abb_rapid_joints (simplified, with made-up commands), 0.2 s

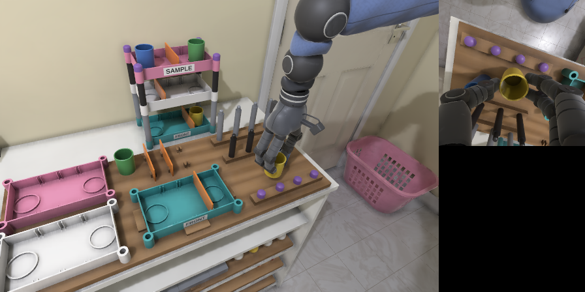R joints 122 60 -124 127 -77 9 69, 589 -377 105, -1 -1 -100, 11 99 -1, 40, tips 0 -30 176, 15 33 178, -15 32 178. Torso joints 599. Base. Camera 383 115 577, 48 -58 -66, -74 -67 6
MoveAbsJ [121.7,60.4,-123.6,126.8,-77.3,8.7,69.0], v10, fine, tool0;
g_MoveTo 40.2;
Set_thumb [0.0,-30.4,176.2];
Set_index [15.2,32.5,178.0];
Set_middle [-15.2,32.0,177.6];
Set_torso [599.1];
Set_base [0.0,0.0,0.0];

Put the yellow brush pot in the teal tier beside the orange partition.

MoveAbsJ [121.5,58.0,-122.4,126.1,-77.1,10.0,61.6], v150, fine, tool0;
g_MoveTo 25.6;
Set_thumb [0.0,-17.3,172.2];
Set_index [15.2,20.9,175.2];
Set_middle [-15.2,21.8,175.2];
